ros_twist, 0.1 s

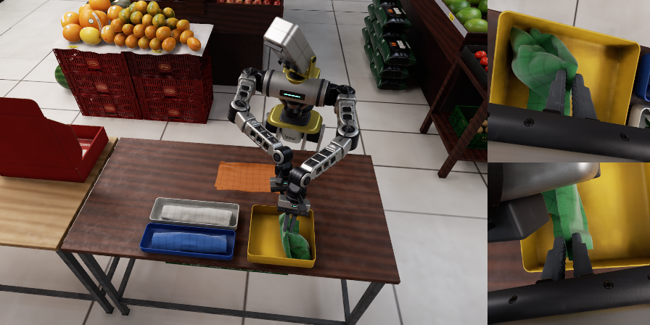R 603 118 120, 45 28 -85, 31 -94 -14, 11. L 696 146 120, 45 0 -90, 19 -98 10, 10. Base. Camera 1373 213 1159, -65 -23 -72, -34 94 0

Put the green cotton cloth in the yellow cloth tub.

right_twist: {linear: {x: 0.013, y: -0.058, z: -0.061}, angular: {x: -0.13, y: -0.10, z: -0.08}}
right_gripper: {position: 0.006}
left_twist: {linear: {x: 0.014, y: -0.053, z: -0.064}, angular: {x: -0.08, y: -0.10, z: -0.09}}
left_gripper: {position: 0.005}
cmd_vel: {linear: {x: 0.000, y: 0.000}, angular: {z: 0.00}}
